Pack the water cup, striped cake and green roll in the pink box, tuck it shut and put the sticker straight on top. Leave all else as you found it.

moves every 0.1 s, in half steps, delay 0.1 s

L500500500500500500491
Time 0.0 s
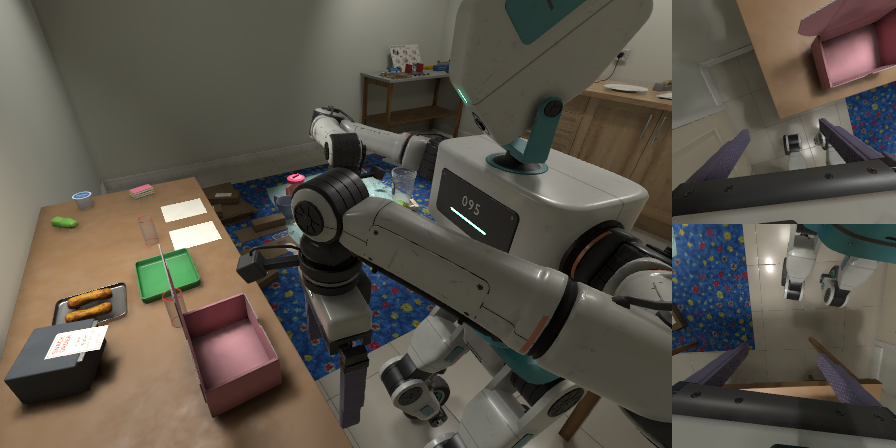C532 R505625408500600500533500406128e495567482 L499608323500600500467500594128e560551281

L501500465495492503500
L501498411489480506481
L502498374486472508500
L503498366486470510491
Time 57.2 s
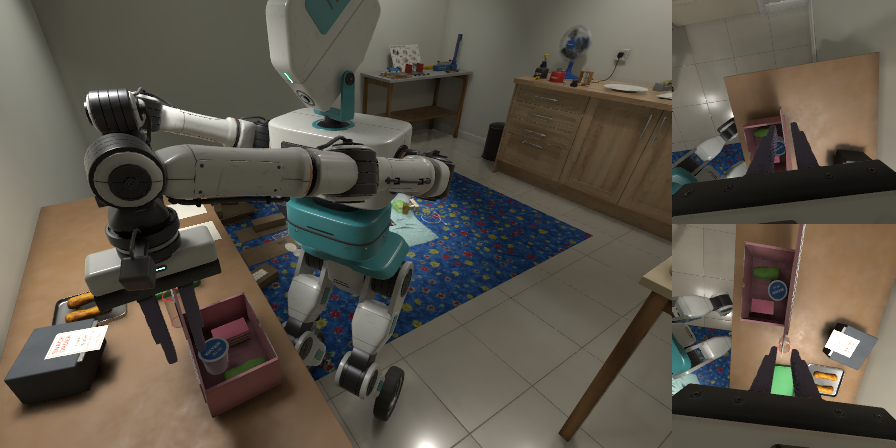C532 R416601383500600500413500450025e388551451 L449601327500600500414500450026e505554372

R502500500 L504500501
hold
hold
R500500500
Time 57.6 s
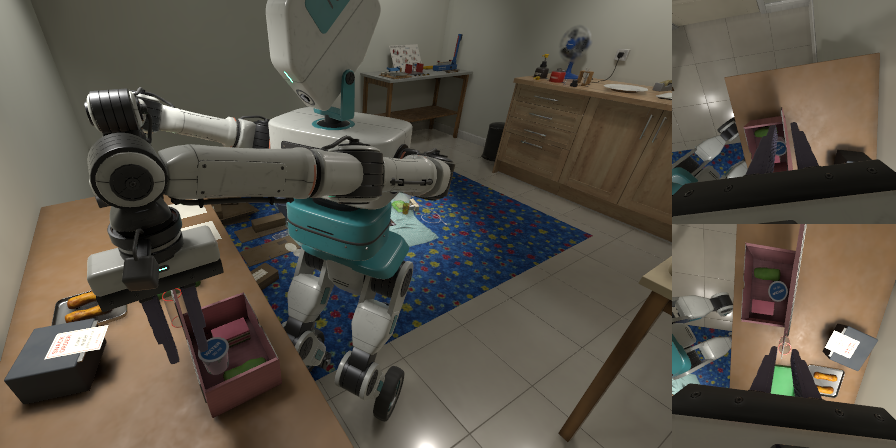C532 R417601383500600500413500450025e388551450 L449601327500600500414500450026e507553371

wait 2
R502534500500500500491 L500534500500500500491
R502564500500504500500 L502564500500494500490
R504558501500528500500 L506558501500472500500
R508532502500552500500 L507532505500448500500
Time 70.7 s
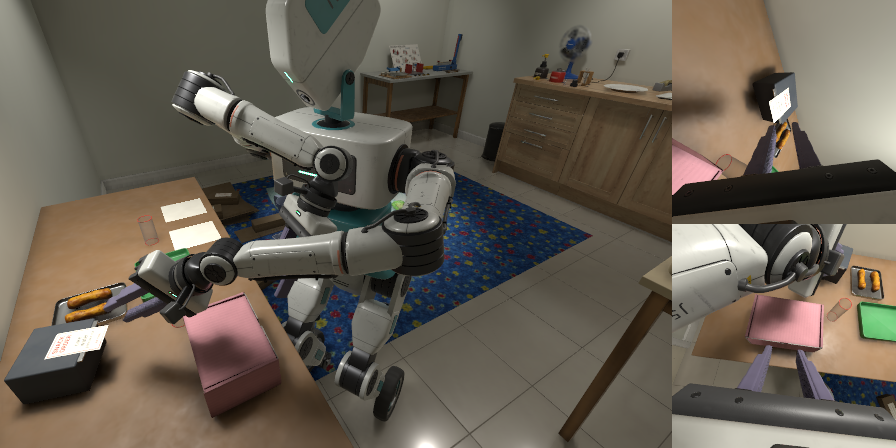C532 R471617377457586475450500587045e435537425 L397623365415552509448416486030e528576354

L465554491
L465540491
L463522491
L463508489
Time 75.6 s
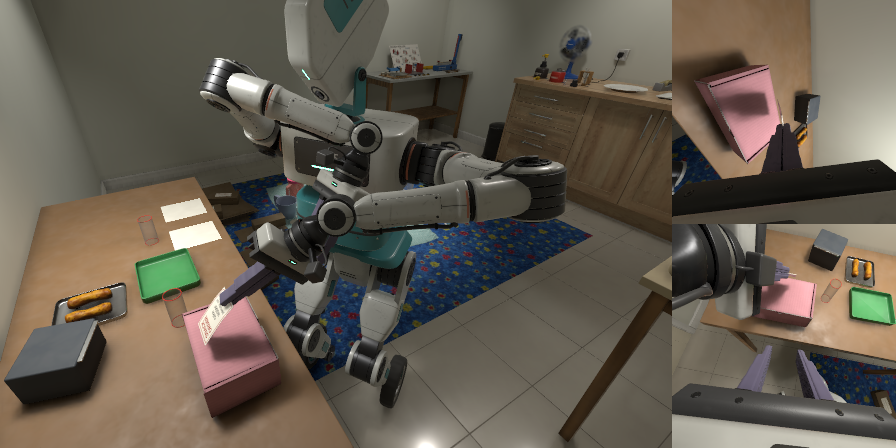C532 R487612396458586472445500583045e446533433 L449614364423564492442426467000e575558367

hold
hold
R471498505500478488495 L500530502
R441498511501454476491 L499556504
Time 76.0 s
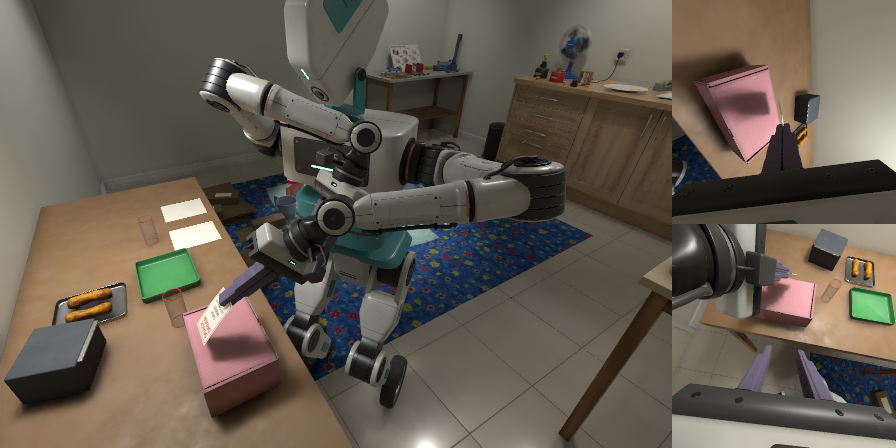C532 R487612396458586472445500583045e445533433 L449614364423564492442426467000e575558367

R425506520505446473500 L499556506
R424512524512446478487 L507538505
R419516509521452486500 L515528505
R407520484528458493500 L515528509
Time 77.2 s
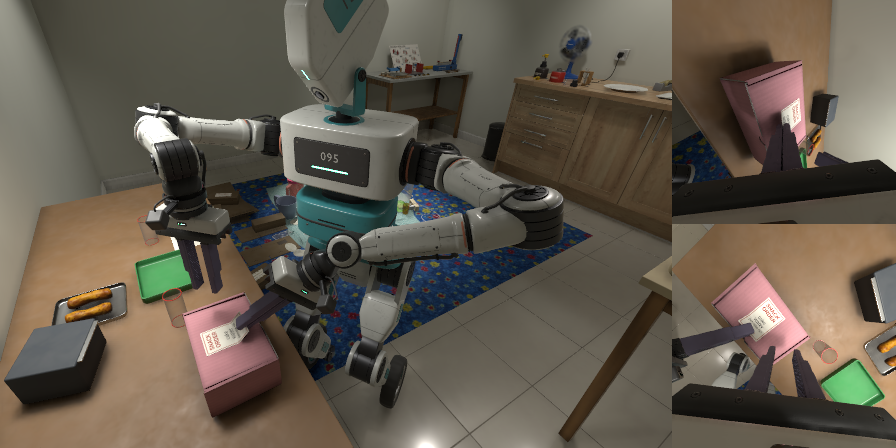C532 R435619378501600499404501527032e400558444 L453632367423563492442426467008e577568365

hold
hold
R500498498
hold
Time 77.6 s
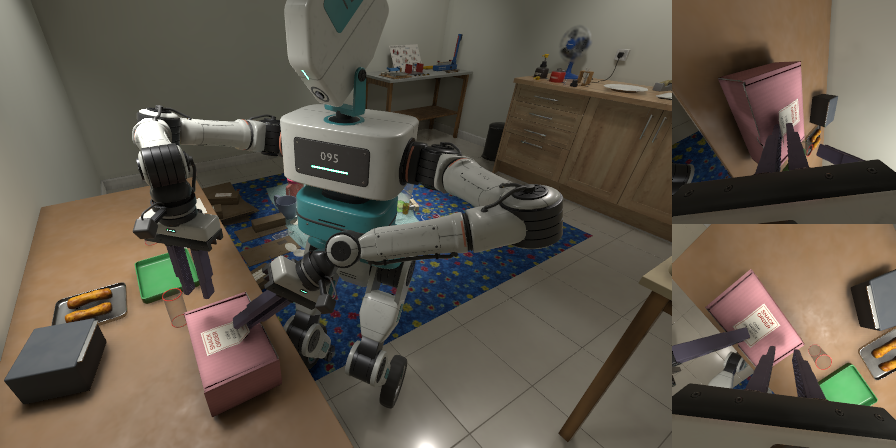C532 R433619376500600500403500526032e401558443 L453632367423563492442426466010e577568365

hold
hold
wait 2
L500500502
hold
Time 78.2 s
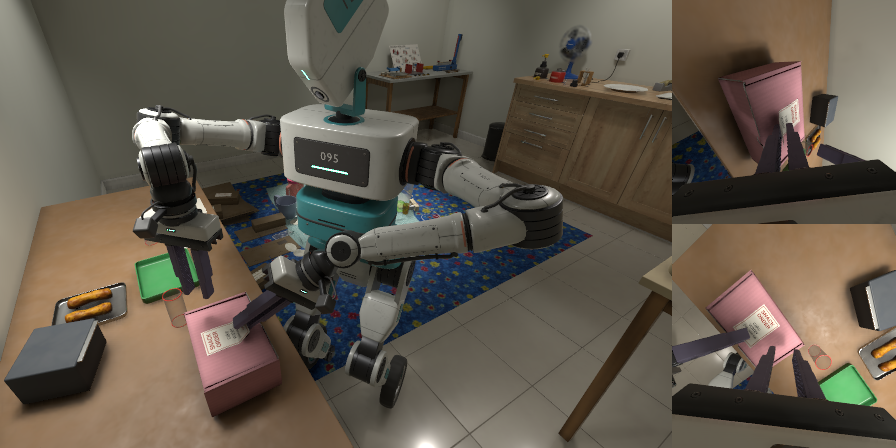C532 R433619376500600500403500526032e401558443 L453632367423563492442426466010e577568365

hold
hold
L510492502
L522484502
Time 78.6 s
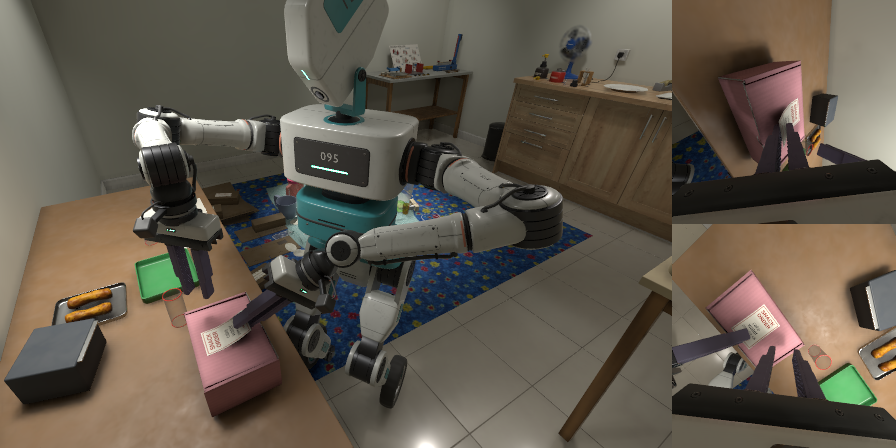C532 R433619376500600500403500526032e401558443 L453632367423563492442426466010e578568365

L540478506
L553478512
L564474516
R503504496 L566476517500500498507
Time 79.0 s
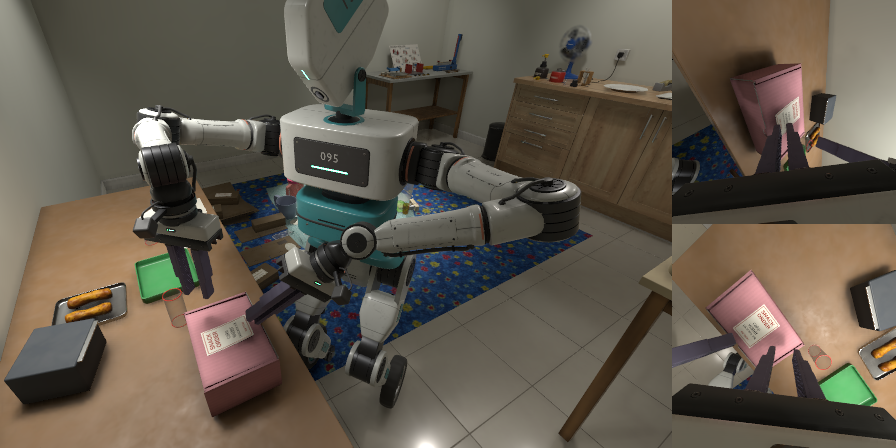C532 R433619376500600500403500526032e401558443 L463627369423563492442426466010e590566369

R519520483 L547478509
R537538468 L524482501500500500515
R544548462 L513484494
R546546460 L512482492500502500521e510484510
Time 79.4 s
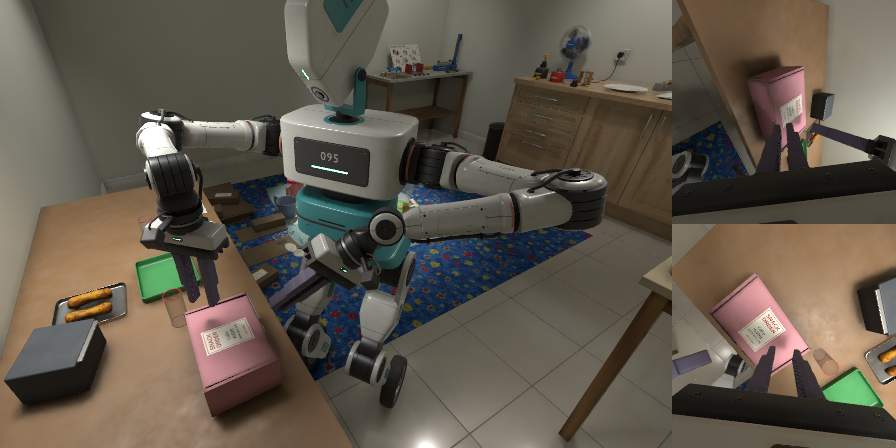C532 R437624372500600500403500526032e404560439 L472623371423563491442426467011e597565372

R543544466 L512480492e512486511
R536542470 L512482492500500500508
R520534481 L511484494
R507524493 L511480494500500500507
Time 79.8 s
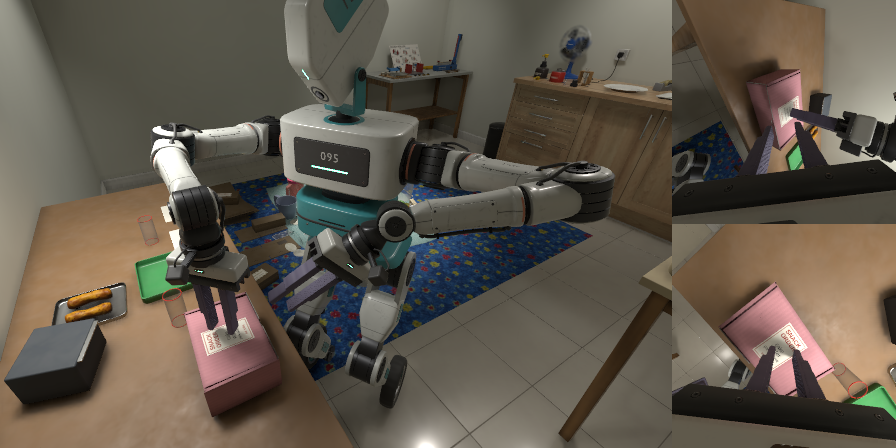C532 R447633365500600500403500526032e413565431 L474619369423563492442426467040e600563375

R500514498 L513480494
R500504500 L514482492500500500508
R500478500 L512484492
R500446500500500498519 L512482492500500500507
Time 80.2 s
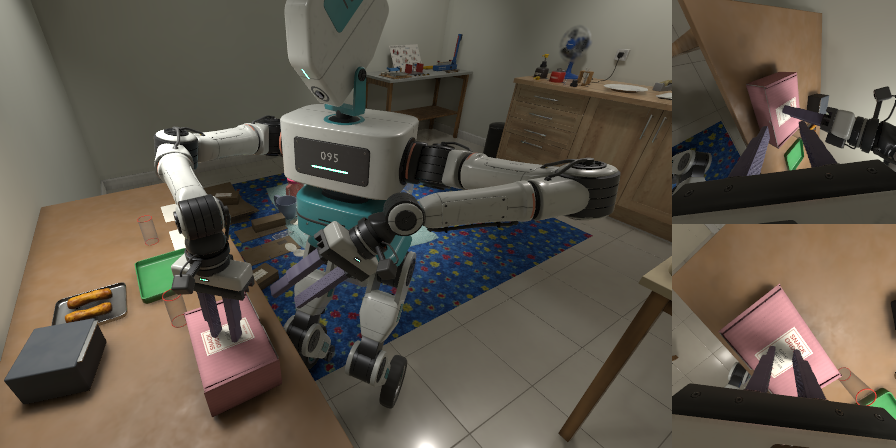C532 R448636364499600500403499526032e414566431 L478614367423563492442425467055e604563377

R500420500 L511480494
R500412502500500500538 L511482494500500500508
R500410500 L511484494
R500416500 L511484494
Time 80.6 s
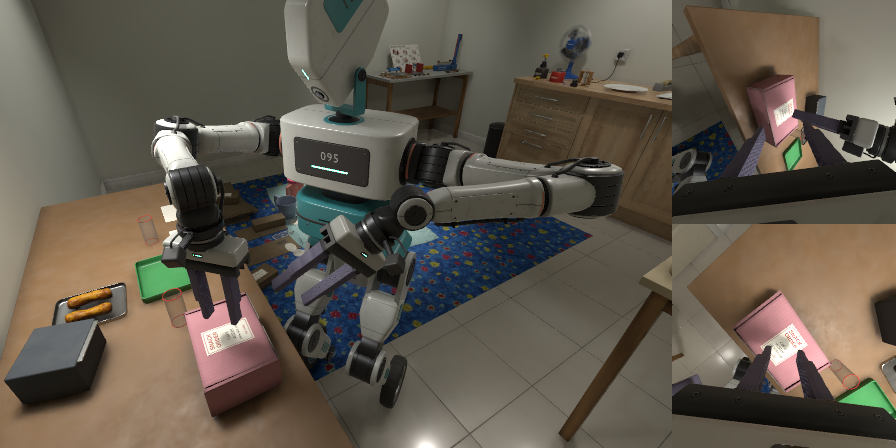C532 R447618364500600500404500526067e416557431 L480610366423563492442426467070e607563379

R500450502 L509488496
R502484500 L502496498
R500500500
hold
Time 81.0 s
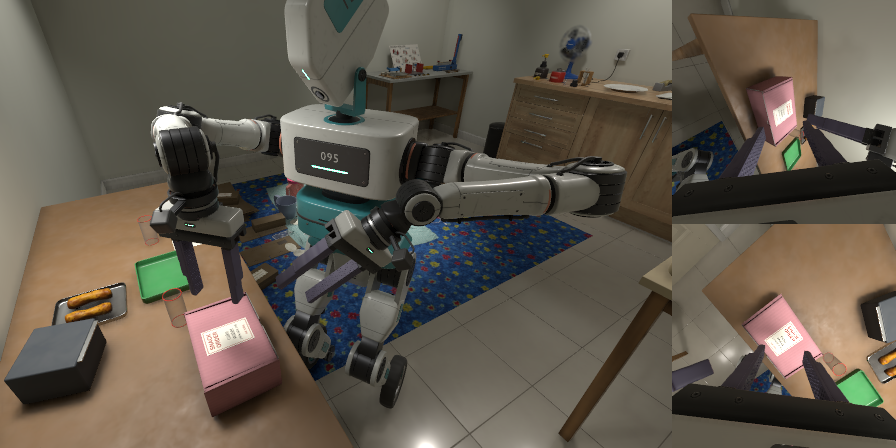C532 R448609364500600500404500526070e418554432 L482608365423563492442426467070e608563380

hold
hold
hold
hold
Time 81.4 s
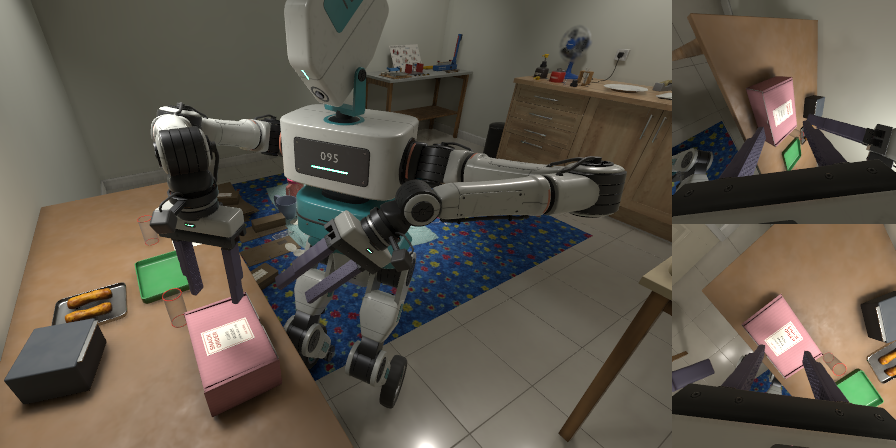C532 R448609364500600500404500526070e418554432 L481608365423563492442426467070e608563380

hold
hold
hold
hold
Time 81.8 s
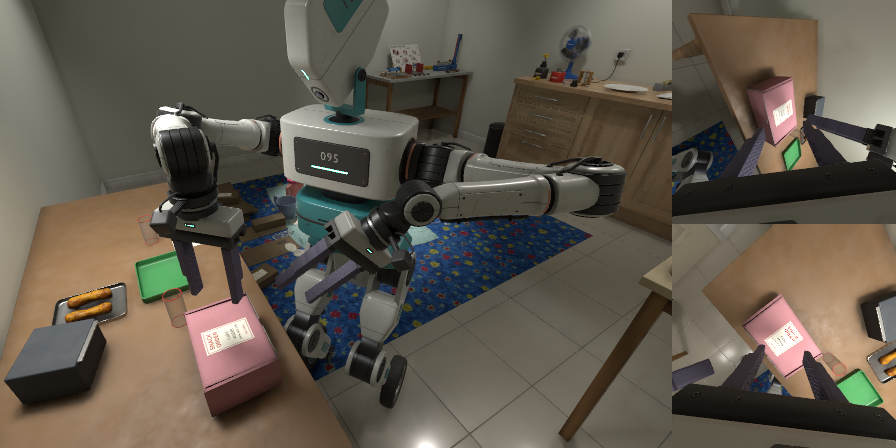C532 R448609364500600500404500526070e418554432 L481608365423563492442426467070e608563380

done
